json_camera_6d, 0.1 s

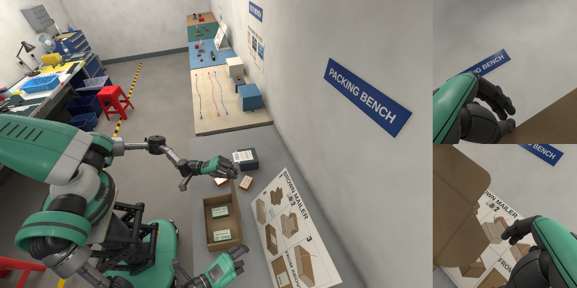R 70 396 681, 60 26 76, 56 -81 -17, 76, tips 15 2 125, 24 93 126, 6 93 126, -10 40 66, -22 39 60. L 70 129 792, 92 39 8, -32 60 73, 2, tips 15 -39 124, 23 -56 125, 6 -56 125, -10 -40 66, -21 -39 60. Base. Camera 961, -11 -71 -69
{"right": {"position": [0.070, 0.396, 0.681], "rotation": [-0.566, -0.530, 0.631, 0.562, -0.808, -0.175], "gripper": 0.076, "thumb": [0.015, 0.002, 0.125], "index": [0.024, 0.093, 0.126], "middle": [0.006, 0.093, 0.126], "ring": [-0.010, 0.040, 0.066], "little": [-0.022, 0.039, 0.060]}, "left": {"position": [0.070, 0.129, 0.792], "rotation": [-0.232, 0.697, -0.679, -0.322, 0.603, 0.730], "gripper": 0.002, "thumb": [0.015, -0.039, 0.124], "index": [0.023, -0.056, 0.125], "middle": [0.006, -0.056, 0.125], "ring": [-0.010, -0.040, 0.066], "little": [-0.021, -0.039, 0.060]}, "base": [0.000, 0.000, 0.000]}

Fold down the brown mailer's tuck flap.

{"right": {"position": [0.070, 0.396, 0.681], "rotation": [-0.566, -0.530, 0.631, 0.562, -0.808, -0.175], "gripper": 0.061, "thumb": [0.015, 0.013, 0.125], "index": [0.024, 0.087, 0.126], "middle": [0.006, 0.086, 0.125], "ring": [-0.010, 0.040, 0.064], "little": [-0.021, 0.040, 0.058]}, "left": {"position": [0.050, 0.138, 0.798], "rotation": [-0.232, 0.697, -0.678, -0.325, 0.602, 0.730], "gripper": 0.003, "thumb": [0.015, -0.038, 0.124], "index": [0.024, -0.056, 0.125], "middle": [0.006, -0.056, 0.125], "ring": [-0.010, -0.040, 0.065], "little": [-0.021, -0.039, 0.059]}, "base": [0.000, 0.000, 0.000]}
